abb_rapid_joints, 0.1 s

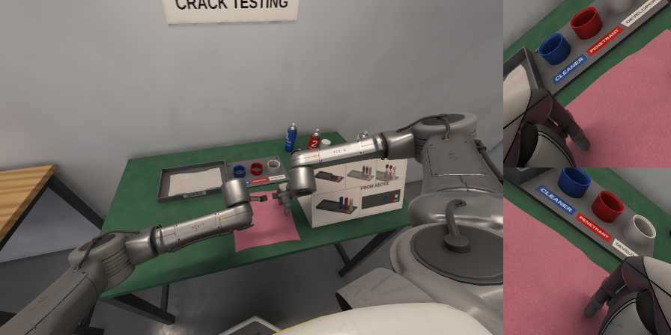R joints 55 74 -82 114 -134 57 -99, 483 -315 34, -22 4 -97, 96 -19 -22, 28, tips 14 20 134, 16 82 135, 7 47 80, -11 43 72. L joints 53 9 -77 96 28 -88 82, 515 -142 33, -22 4 -98, -96 19 22, 29, tips 13 -19 134, 16 -82 135, 7 -47 80, -11 -43 71. Torso joints 832. Base. Head -22 44. Camera 132 -34 684, 66 -27 -70, -37 -93 0
T_ROB_R: MoveAbsJ [54.6,73.6,-82.2,114.3,-134.2,57.1,-98.9], vmax, fine, tool0;
T_ROB_R: g_MoveTo 28.3;
T_ROB_R: Set_thumb [13.6,19.7,133.5];
T_ROB_R: Set_index [16.4,81.7,135.4];
T_ROB_R: Set_middle [7.2,46.6,80.2];
T_ROB_R: Set_ring [-10.6,43.3,71.6];
T_ROB_L: MoveAbsJ [52.9,9.3,-77.4,96.2,28.0,-87.9,82.3], vmax, fine, tool0;
T_ROB_L: g_MoveTo 28.9;
T_ROB_L: Set_thumb [13.5,-19.5,134.1];
T_ROB_L: Set_index [16.0,-81.9,135.5];
T_ROB_L: Set_middle [6.9,-47.1,80.4];
T_ROB_L: Set_ring [-11.0,-43.5,71.0];
Set_torso [832.2];
Set_base [0.0,0.0,0.0];
Set_head [-21.9,44.0];

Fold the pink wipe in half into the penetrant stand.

T_ROB_R: MoveAbsJ [54.0,73.8,-81.9,115.2,-136.1,57.0,-97.5], vmax, fine, tool0;
T_ROB_R: g_MoveTo 27.2;
T_ROB_R: Set_thumb [13.6,21.7,134.5];
T_ROB_R: Set_index [16.4,78.7,135.4];
T_ROB_R: Set_middle [7.1,46.8,79.8];
T_ROB_R: Set_ring [-10.6,43.0,70.9];
T_ROB_L: MoveAbsJ [52.5,9.5,-77.9,96.8,26.7,-87.7,82.8], vmax, fine, tool0;
T_ROB_L: g_MoveTo 27.1;
T_ROB_L: Set_thumb [13.5,-21.4,134.1];
T_ROB_L: Set_index [16.0,-77.9,135.5];
T_ROB_L: Set_middle [6.9,-46.5,79.6];
T_ROB_L: Set_ring [-11.0,-43.0,70.8];
